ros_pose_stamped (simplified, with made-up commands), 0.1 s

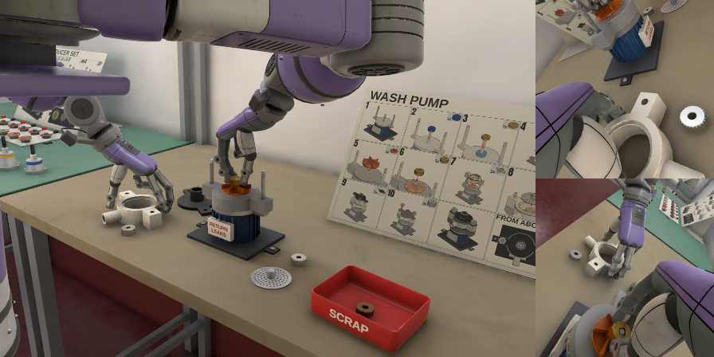R 469 0 127, 0 -1 -100, 3 100 -1, 15, tips 14 31 124, 25 61 125, 6 62 125, -10 41 59. L 417 223 27, 0 1 -100, -57 82 0, 96, tips 15 12 123, 24 -105 124, 6 -107 126, -10 -40 66. Base. Camera -167 -525 416, 77 55 -33, 59 -81 3
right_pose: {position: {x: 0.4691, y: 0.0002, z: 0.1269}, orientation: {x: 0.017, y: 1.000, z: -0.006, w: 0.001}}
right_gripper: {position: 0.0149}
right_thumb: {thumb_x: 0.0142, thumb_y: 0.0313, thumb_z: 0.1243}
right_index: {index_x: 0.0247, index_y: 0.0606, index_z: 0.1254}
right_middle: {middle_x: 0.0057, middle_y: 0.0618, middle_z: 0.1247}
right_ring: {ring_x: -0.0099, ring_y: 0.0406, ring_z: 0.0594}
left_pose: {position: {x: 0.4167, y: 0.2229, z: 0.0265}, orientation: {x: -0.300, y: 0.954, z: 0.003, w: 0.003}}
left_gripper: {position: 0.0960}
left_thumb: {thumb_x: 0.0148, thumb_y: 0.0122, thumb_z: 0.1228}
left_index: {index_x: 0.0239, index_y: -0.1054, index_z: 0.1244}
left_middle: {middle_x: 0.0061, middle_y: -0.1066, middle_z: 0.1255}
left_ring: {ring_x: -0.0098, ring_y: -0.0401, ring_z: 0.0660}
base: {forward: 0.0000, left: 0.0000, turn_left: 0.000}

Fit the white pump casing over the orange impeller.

right_pose: {position: {x: 0.4692, y: 0.0004, z: 0.1279}, orientation: {x: 0.156, y: 0.988, z: -0.002, w: 0.002}}
right_gripper: {position: 0.0003}
right_thumb: {thumb_x: 0.0166, thumb_y: 0.0449, thumb_z: 0.1205}
right_index: {index_x: 0.0229, index_y: 0.0531, index_z: 0.1230}
right_middle: {middle_x: 0.0056, middle_y: 0.0552, middle_z: 0.1220}
right_ring: {ring_x: -0.0099, ring_y: 0.0417, ring_z: 0.0570}
left_pose: {position: {x: 0.4168, y: 0.2232, z: 0.0263}, orientation: {x: -0.300, y: 0.954, z: 0.003, w: 0.003}}
left_thumb: {thumb_x: 0.0149, thumb_y: 0.0123, thumb_z: 0.1227}
left_middle: {middle_x: 0.0061, middle_y: -0.1067, middle_z: 0.1256}
left_ring: {ring_x: -0.0098, ring_y: -0.0401, ring_z: 0.0661}
